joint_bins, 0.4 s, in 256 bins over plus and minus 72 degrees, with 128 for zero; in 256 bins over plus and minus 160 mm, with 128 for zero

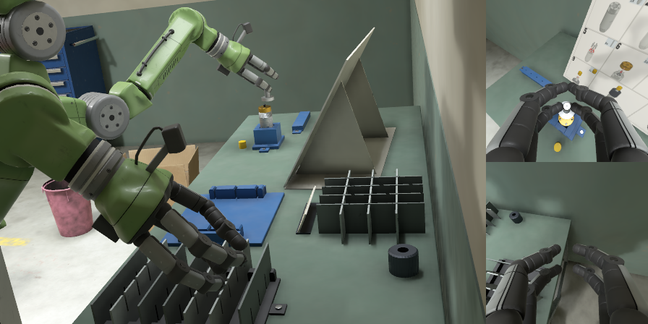R joints 23 -20 85 63 59 -107 96, 599 -303 167, 69 16 -71, 23 -97 0, 17, tips 18 -16 146, 18 17 146, -18 17 146, -18 -17 146. L joints 57 -17 81 62 47 -96 100, 449 626 166, 62 41 -67, 55 -83 0, 0, tips 18 8 146, 18 -5 146, -18 -13 147, -18 13 147. Torso joints 641. Base. Camera 798 -843 469, -27 91 -32, 96 25 -12

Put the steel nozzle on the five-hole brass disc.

128 128 128 128 128 128 128 35 128 128 128 128 128 128 128 128 128 128 128 128 129 123 129 132 129 128 127 0 128 128 128 128 128 128 128 128 128 128 128 128 128 128 128 128
